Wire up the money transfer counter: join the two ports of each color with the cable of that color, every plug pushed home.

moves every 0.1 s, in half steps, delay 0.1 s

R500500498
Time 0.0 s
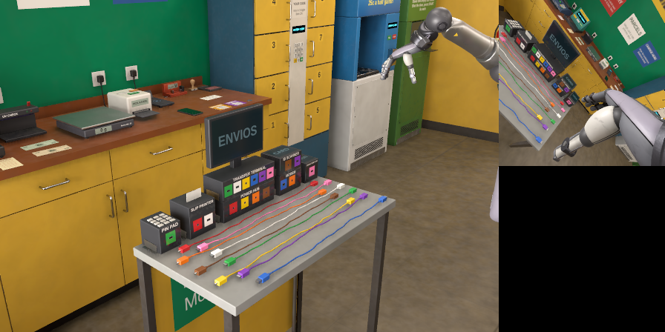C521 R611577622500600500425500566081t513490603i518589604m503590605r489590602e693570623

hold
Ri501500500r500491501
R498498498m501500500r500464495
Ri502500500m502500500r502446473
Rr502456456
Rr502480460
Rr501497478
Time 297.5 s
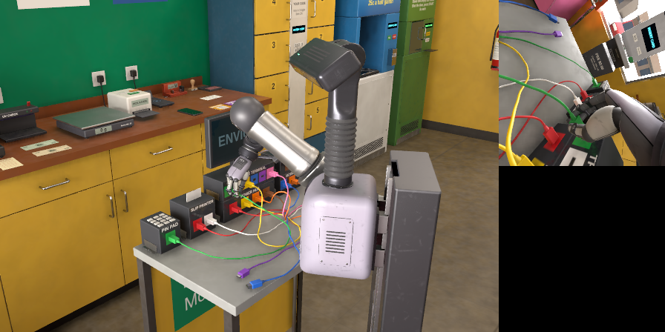C521 R486664608489597521437510423011t512525605i520547606m505550605r492537547e495585555

hold
hold
R498496498500504498500
R494496499500508498500
R494496501
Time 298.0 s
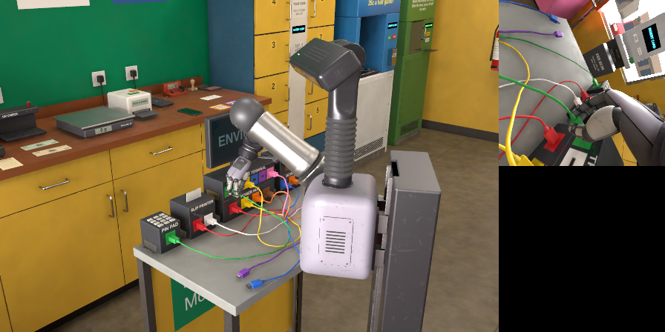C521 R486664608490597521437510423011t511525605i520546606m505550605r492537547e495585554

R494498503
R493498505500500500500
R493498505500496500500t502514496
R493498507500494500500t502515495i498494497
R493498509500490500500t502516495i498492497m500492497
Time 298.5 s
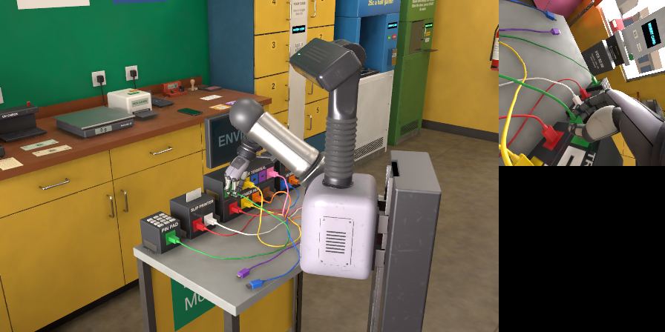C521 R485664609491597521435510424011t512525605i521546606m505551605r492537547e495586555

R492498511t501518494i497491496m500491496
Ri497490496
Rm500490495
R493500505502500502500
hold
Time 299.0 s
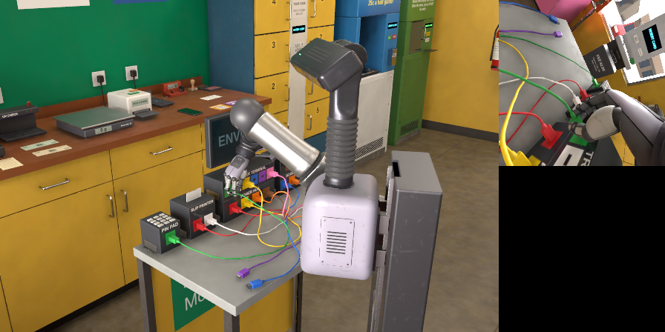C521 R485664610490598520439510421010t513527604i520548606m505551605r492537547e495586556

hold
hold
R492500515504486503500
R489500523505472505500
R484502530505466505500
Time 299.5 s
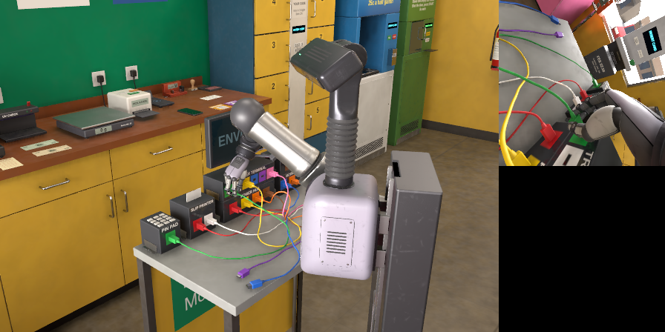C521 R485664610489597520442510419010t514527604i521548606m506551605r492537547e495586557

R481502534504468503500t500517494m499491497
R480502532504478503500
R483502524504490503500
R491502509502508500500
R496502499504526503500
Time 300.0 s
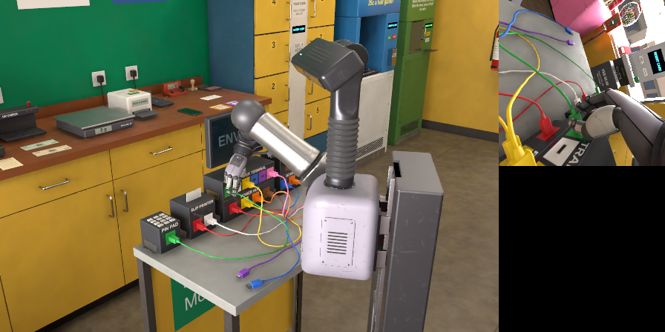C521 R484664612485597518456510411010t517531604i522553607m506554606r492537547e495588561

R499504490502536502500
R502502484502538502500
R504502486502528500500t501516494i497488496
hold
Rt503513496i499494498m499494497
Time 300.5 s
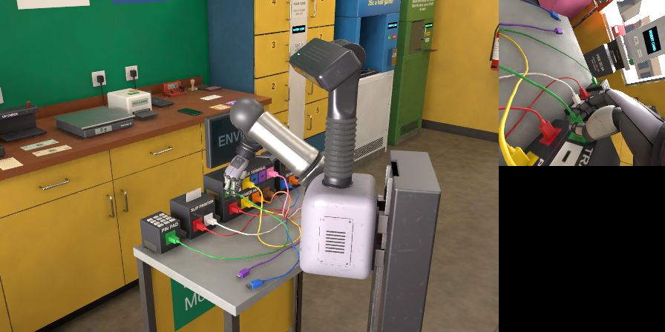C521 R484664611488597522438510422011t512527604i520548606m506552606r492537547e495586556

R503498494500502500500t504515495m499493497
Rt505518493i498493498
Rt506520492i498492497m500492497
Rt503511497i499496499m500496499
R503498496t500499500i500499500m500499500
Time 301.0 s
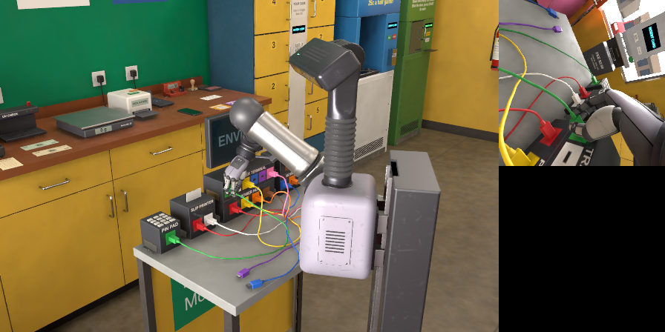C521 R484664611488597522437510423011t512527604i520548606m505552605r492537547e495586556

Rt500498500i500501500m500501500
Rt500497500i500503500m500503500
Rt500497500i500504500m500504500
R503494496t500494500i500510499m500507499r500499502
R505486493t500496500i500508499m500504499r500499504
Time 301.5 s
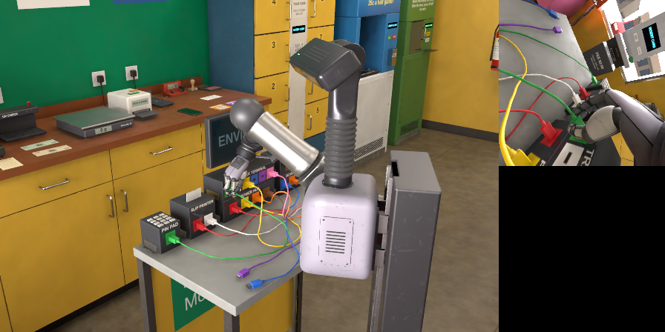C521 R484664610488597522437510423021t512522605i520553606m505557606r492536547e495586556

R510474489r500499504
R531464482500504500500r500499505
R564454472500512500500t501500500r500499504
R595454481500522502500r500499504
R612460505500532502500i499499500
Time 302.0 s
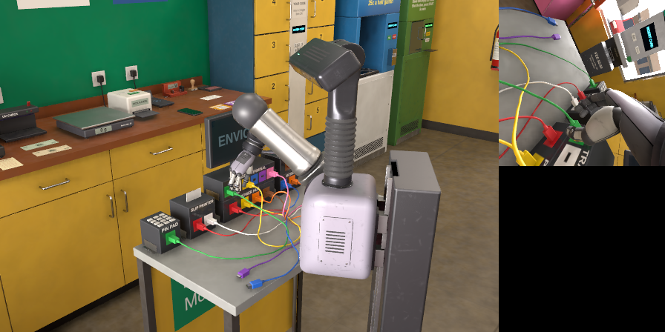C521 R491658607489597523434510425027t512520605i520559605m505559605r492535553e497582552

R614474538499540504500
R608488567498542502500
R602496583500542502500
R599498588500542502500
R599498590500544502500
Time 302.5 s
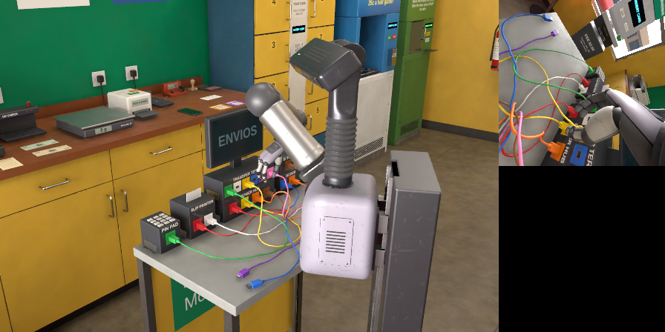C521 R514654618493597524416508447026t513520605i520558605m505559605r492534555e505577561

R599498590499544504500
R597498590500544502500
R597498590502542502500
R597498590502542502500
R597498590501542504500
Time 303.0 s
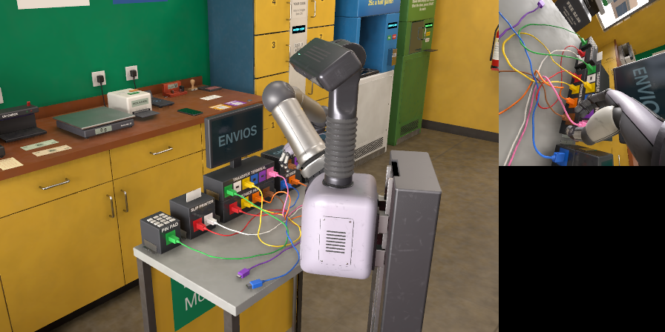C521 R537654640499597525402505479026t513520605i519558605m505559605r492534555e519581582

R596500592499544504500
R596500592500544502500
R596502592500544502500
R595504590502542502500
R593516587502542502500
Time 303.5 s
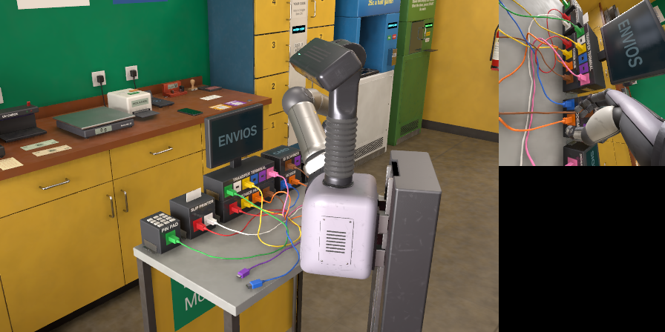C521 R558654660505597523401503510026t513520605i519558605m505559605r492534555e534589596

R592534583502542502500
R585556574501544504500
R576578565501544504500
R565590553501542504500
R555594544502538502500
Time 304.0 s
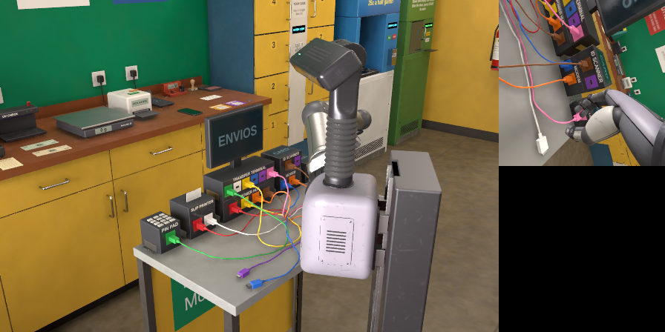C521 R575665674509597521407500538026t513520605i519558605m505559605r492534555e547600604

R540576532502530502500
R522546517502518500500
hold
R500502498
hold
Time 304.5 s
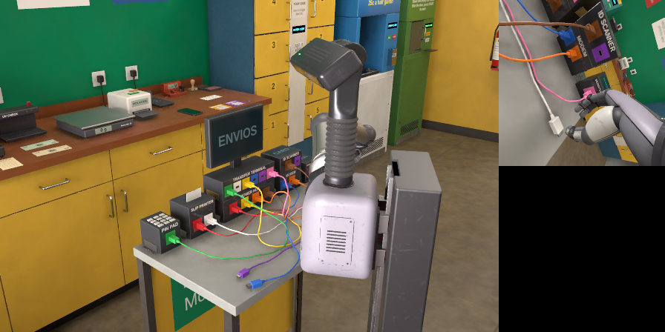C521 R582677680511597520415499552026t513520605i519558605m505559605r492534555e554610607

hold
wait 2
R496498499
hold
R496498499
hold
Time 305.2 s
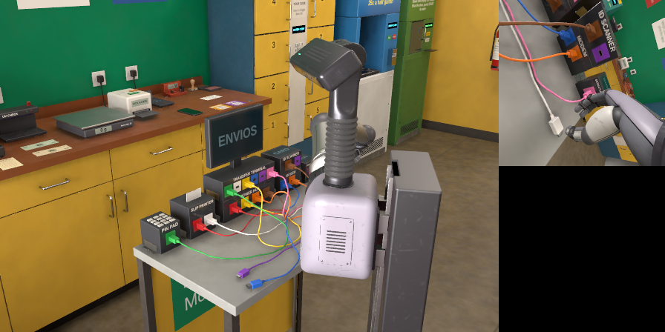C521 R581677680511597520415499552026t513520605i519558605m505559605r492534555e554610607

hold
R497522495500504500500
R497546494500508500500e510508501
R497564494
R497562495
R499548496
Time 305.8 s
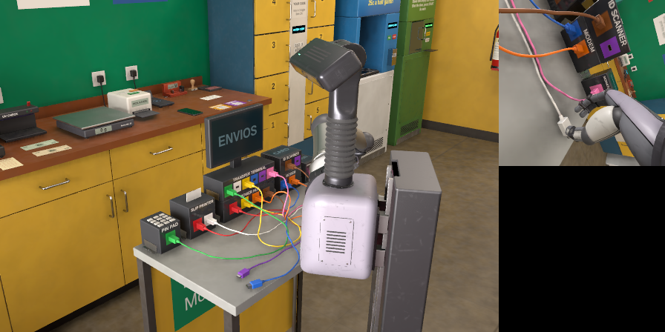C521 R581685679512597520417499555026t513520605i519558605m505559605r492534555e555611607

R498530498
R498514498
Rt500504500i500496500m501497500
R498502498t500505500i500495500m501496500
Rt500505500i500495500
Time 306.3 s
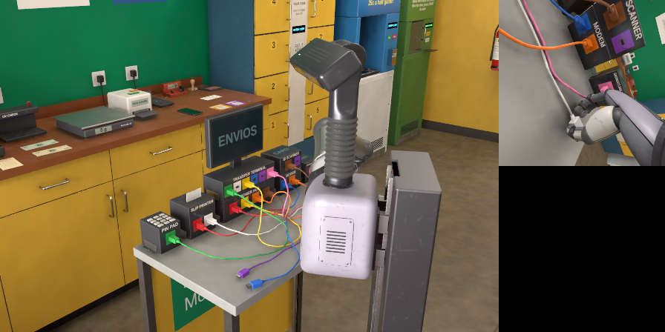C521 R581690679512597520417499555021t513522605i520555605m506557605r492534555e556614607

Rt500505500i500495500m500496500
Rt500504500i500495500m500496500
Rt500504500i500495500m500496500
Rt499500500i500494500m500501500
Rt500504499i500498499m499499499
